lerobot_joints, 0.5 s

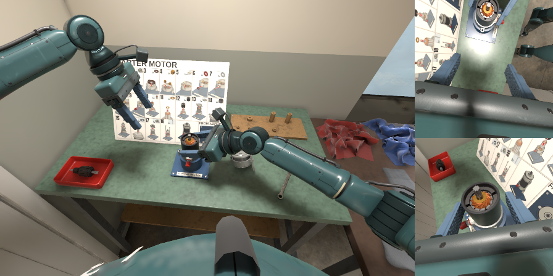R joints 49 20 -68 86 76 -32 -28, 508 103 954, 27 84 -46, 95 -30 0, 74. L joints 79 52 -71 91 99 -89 -51, 498 228 1072, 0 -34 -94, -100 0 0, 80. Torso joints 469. Base. Head 6 46. Camera 110 9 1399, 69 7 -72, 11 -99 0
{"right_j1.pos": 48.7, "right_j2.pos": 20.2, "right_j3.pos": -68.0, "right_j4.pos": 86.1, "right_j5.pos": 76.1, "right_j6.pos": -32.3, "right_j7.pos": -28.0, "right_grip.pos": 67, "left_j1.pos": 79.4, "left_j2.pos": 52.2, "left_j3.pos": -70.9, "left_j4.pos": 91.5, "left_j5.pos": 99.4, "left_j6.pos": -88.7, "left_j7.pos": -51.0, "left_grip.pos": 72, "t1.pos": 469.4, "forward.pos": 0.0, "left.pos": 0.0, "turn_left.pos": 0.0, "pan.pos": 6.1, "tilt.pos": 45.8}

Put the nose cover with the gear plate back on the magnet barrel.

{"right_j1.pos": 46.4, "right_j2.pos": 34.0, "right_j3.pos": -65.5, "right_j4.pos": 102.8, "right_j5.pos": 64.7, "right_j6.pos": -34.3, "right_j7.pos": -9.7, "right_grip.pos": 70, "left_j1.pos": 79.5, "left_j2.pos": 52.1, "left_j3.pos": -70.8, "left_j4.pos": 91.5, "left_j5.pos": 99.4, "left_j6.pos": -88.8, "left_j7.pos": -51.0, "left_grip.pos": 72, "t1.pos": 468.6, "forward.pos": 0.0, "left.pos": 0.0, "turn_left.pos": 0.0, "pan.pos": 6.0, "tilt.pos": 45.6}
